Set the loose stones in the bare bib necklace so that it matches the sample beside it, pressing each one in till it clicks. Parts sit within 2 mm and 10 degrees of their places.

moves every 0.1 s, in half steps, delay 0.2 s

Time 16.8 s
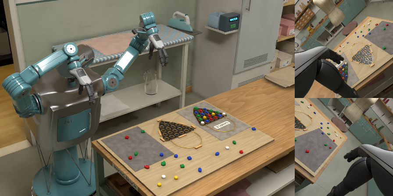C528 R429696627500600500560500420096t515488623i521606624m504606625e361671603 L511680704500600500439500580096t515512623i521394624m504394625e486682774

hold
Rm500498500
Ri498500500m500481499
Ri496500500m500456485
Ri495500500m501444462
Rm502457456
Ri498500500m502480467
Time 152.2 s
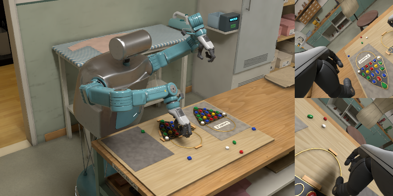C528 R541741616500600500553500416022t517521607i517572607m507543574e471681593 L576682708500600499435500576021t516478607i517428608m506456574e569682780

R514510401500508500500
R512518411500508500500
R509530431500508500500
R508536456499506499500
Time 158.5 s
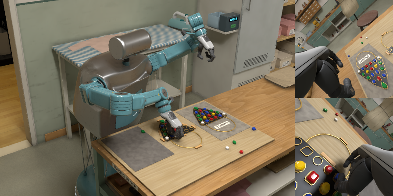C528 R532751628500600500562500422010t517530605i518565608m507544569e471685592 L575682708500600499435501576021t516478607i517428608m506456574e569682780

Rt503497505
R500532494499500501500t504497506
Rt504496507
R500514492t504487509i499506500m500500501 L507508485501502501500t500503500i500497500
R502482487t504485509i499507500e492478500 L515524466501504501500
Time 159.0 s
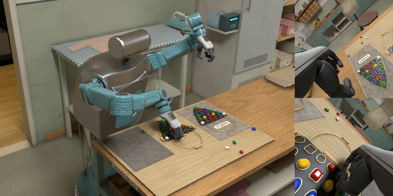C528 R532752629500600500563500422007t515532601i518565608m506544573e472686592 L575682708500600499435501576021t516478607i517428608m506456574e569682780

R499456487500498500500t503485508m500500501 L521540447501508499500
R492440491499492499500t501489504 L524550433501510499500
R474436484499488499500t498500499 L526560420500512500500
R453442465500486500500t498504497 L531570407500512500500
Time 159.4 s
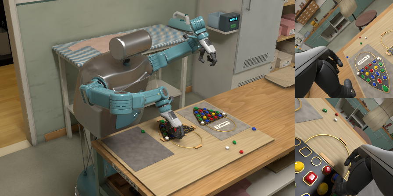C528 R532748627499600501563501422023t519520609i517571608m506544573e470683591 L578687702500600500437500578025t516481607i517425608m506456574e571684777

R432446449500484500500t498505497 L534574405499514499500
R418450440500482500500t499503498e368492460 L532574403499514499500e518522444
R415448437500480500500e357500468 L534574405499514499500e516520441
R417438438500480500500e359510482 L535572403499512499500
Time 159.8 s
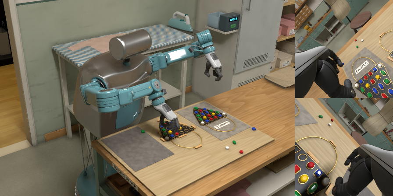C528 R523735620500600500571500429023t517520607i517572608m506544574e454678585 L584701683500600501444499583025t516481607i517425608m506456574e576688766

R421430440500482503500e366514492 L535574403497512500500
R421426440500482503500e375518505 L534574405497512500500
R424428443500482500500 L534572405499514499500
R429434449500482500500 L534574402500514500500
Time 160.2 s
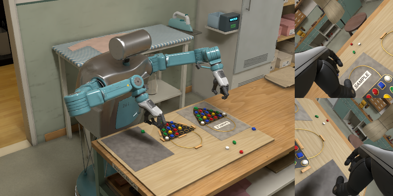C528 R505722607500600500580500440021t517521607i517572608m506544574e425679581 L591716663500600501453499588025t516481607i517425608m506456574e579693752

R440446455499484501500 L534574402499512499500
R453456465500486503500 L535574403499512499500
R469472477500490503500 L535568406499514499500
R486488488 L535556409499512499500
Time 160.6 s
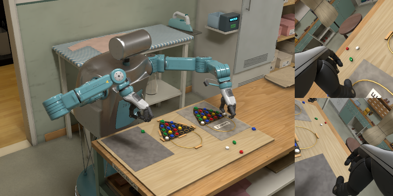C528 R490708596501600500587499450021t517521607i517572608m506544574e404685583 L598731643499600501461499592025t516481607i517425608m506456574e578700734

R497498497500498500500 L527546424499510499500
L518544447499510499500
L512534469
L507518487499502499500
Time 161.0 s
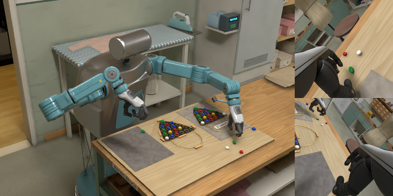C528 R486705593500600500589500455021t517521607i517572608m506544574e401687584 L604744624499600501470499595025t516481607i517425608m506456574e571704713

hold
hold
L496510498500502500500
L494522497t500498499i500503499
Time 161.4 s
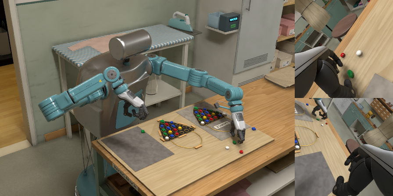C528 R486704593500600500589500455021t517521607i517572608m506544574e401687584 L606749620500600500473500596025t516481607i517425608m506456574e567706706

L494522497500502500500t500499500i500502500
L499514499499502499500t500498499i500502499
L500512500t500495499i500504499m500500497
L500512500t500499500i500499500m500500501
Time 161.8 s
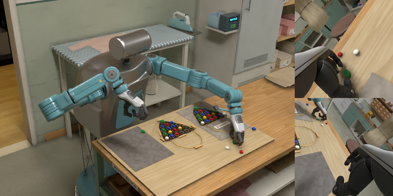C528 R486705593500600500589500455021t517521607i517572608m506544574e401687584 L605752620500600500474500597023t516480606i517427607m506456574e567708706

L500512500t500501501i500499501m500500501
L500510500
Lt500502500
Li500499501
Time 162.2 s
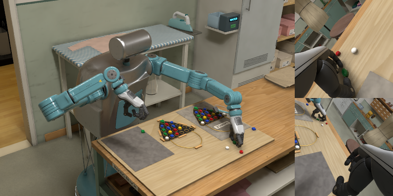C528 R486705593500600500589500455021t517521607i517572608m506544574e401687584 L605754620500600500475500597021t516478606i517428607m506456574e567709707

Li500498501
Lt500502501i499498501
hold
L499502501t500496501i500504501
L499494501
L499490501t501496500
Lt501497500i501505500
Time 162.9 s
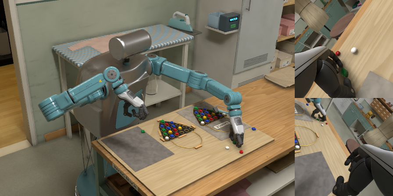C528 R486705593500600500589500455021t517521607i517572608m506544574e401687584 L605754620500600499475501597022t516479606i517428607m506456574e567709707

L499496501i501505500
Lt500498500i500505500
L500500500t500497500i500505500
Lt500497500i500505500
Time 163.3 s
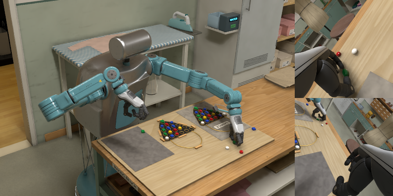C528 R486705593500600500589500455021t517521607i517572608m506544574e401687584 L605753620500600500475500597014t517474607i518434608m506456574e568709707

Lt501497500i501505500
Lt500501499i500501499
Lt500498498i500502498m500500499
Lt500497498i501503498m500500497
